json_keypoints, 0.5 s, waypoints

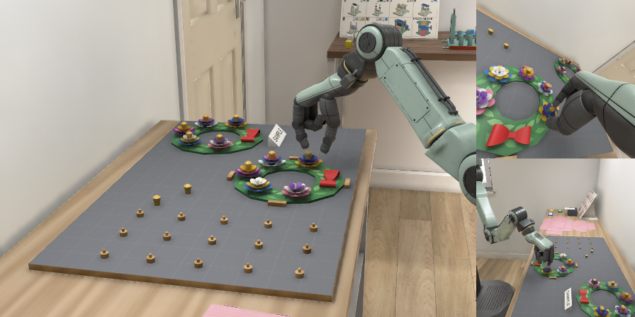R 559 -406 75, 3 -2 -100, 89 -45 4, 15, tips 19 31 149, 21 79 151, 8 53 89, -13 48 79. Camera 461 947 550, 18 -92 -35, -98 -18 -3
{"arm": {"points": [555.7, -403.3, 195.1, 543.7, -397.7, 74.6, 575.1, -413.7, 75.9], "thumb": [18.9, 31.3, 148.6], "index": [20.5, 78.8, 150.6], "middle": [8.2, 52.6, 89.0], "ring": [-13.5, 48.3, 78.9]}}

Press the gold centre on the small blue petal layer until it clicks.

{"arm": {"points": [544.5, -397.2, 168.8, 532.3, -391.3, 48.3, 563.5, -407.3, 49.4], "thumb": [19.9, 32.4, 148.6], "index": [20.4, 79.6, 150.6], "ring": [-13.5, 48.3, 79.8]}}
